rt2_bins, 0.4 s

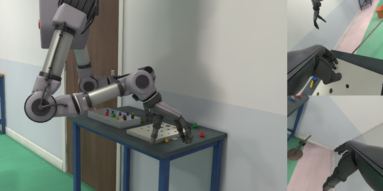R 335 -329 158, 1 -19 -98, 100 8 -1, 96, tips 15 -12 123, 26 105 124, 5 106 125, -16 106 122, -40 102 103. L 393 220 83, -1 -8 -100, 7 99 -8, 29, tips 15 -25 124, 22 -68 125, 5 -68 125, -11 -40 66, -27 -38 59. Base. Camera 21 -1318 500, 21 96 -18, 98 -21 3

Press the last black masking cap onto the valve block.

0 128 128 128 128 128 128 0 128 128 128 128 128 128 128 128 128 128 128 128 128 128 128 147 94 109 128 129 140 179 128 128 128 128 128 128 128 128 128 128 128 128 128 128 128 128 128 128
